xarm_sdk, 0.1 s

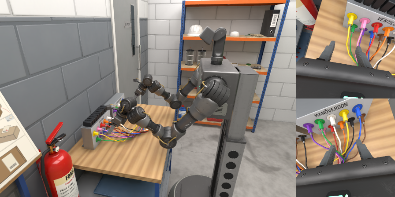R 619 -199 169, 56 -4 -83, -8 -100 -1, 58. L 629 250 162, 55 3 -84, 6 -100 1, 58. Base. Camera 209 1125 771, 20 -90 -40, -98 -21 0
right.set_servo_cartesian([618.8, -198.7, 169.5, -179.5, -34.1, -4.7])
right.set_gripper_position(447)
left.set_servo_cartesian([628.7, 250.1, 162.2, 179.5, -33.2, 3.8])
left.set_gripper_position(447)
base.move(0.0, 0.0, 0.0)

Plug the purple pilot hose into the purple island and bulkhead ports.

right.set_servo_cartesian([612.0, -236.0, 173.4, -179.3, -35.7, -5.9])
right.set_gripper_position(510)
left.set_servo_cartesian([620.8, 270.7, 166.9, 179.3, -34.8, 5.0])
left.set_gripper_position(539)
base.move(0.1, 0.0, 0.0)
